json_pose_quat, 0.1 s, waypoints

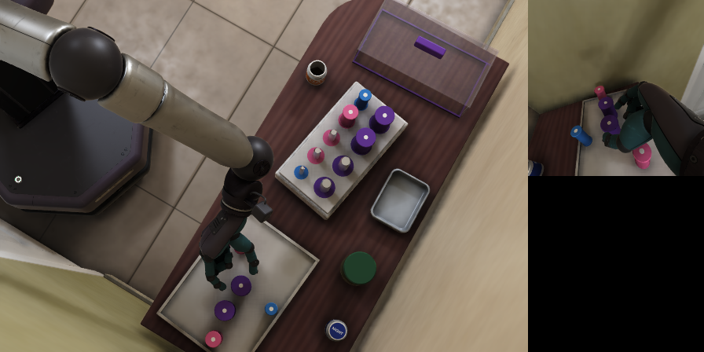R 715 89 93, 71 -19 -68, -26 -97 0, 31, tips 15 15 124, 15 78 125, 6 44 74, -10 40 66, -22 39 60. Base. Camera 785 86 1463, -13 12 -98, 67 75 0
{"arm": {"position": [0.715, 0.089, 0.093], "rotation": [0.052, 0.909, -0.118, 0.397], "gripper": 0.031, "thumb": [0.015, 0.015, 0.124], "index": [0.015, 0.078, 0.125], "middle": [0.006, 0.044, 0.074], "ring": [-0.010, 0.040, 0.066], "little": [-0.022, 0.039, 0.060]}, "base": [0.000, 0.000, 0.000]}

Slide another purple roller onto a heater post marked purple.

{"arm": {"position": [0.723, 0.086, 0.074], "gripper": 0.030, "thumb": [0.015, 0.018, 0.124], "index": [0.015, 0.076, 0.125], "ring": [-0.010, 0.040, 0.065], "little": [-0.022, 0.039, 0.059]}}
